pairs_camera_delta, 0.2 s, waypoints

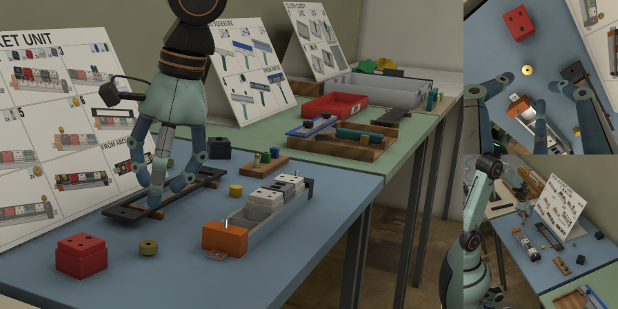R -96 37 808, -20 94 28, 1 -28 96, 52, tips 0 -56 146, 20 12 147, -20 12 147. Base. Camera 1145, 6 -96 -26

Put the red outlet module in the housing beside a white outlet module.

position x=-44 y=+12 z=-38 rotation rx=-3.8 ry=+20.9 rz=+2.1 grip=-1 thumb thumb_x=+0 thumb_y=+0 thumb_z=+0 index index_x=+0 index_y=+0 index_z=+0 middle middle_x=+0 middle_y=+0 middle_z=+0 | base forward=+0 left=+0 turn_left=+0.0
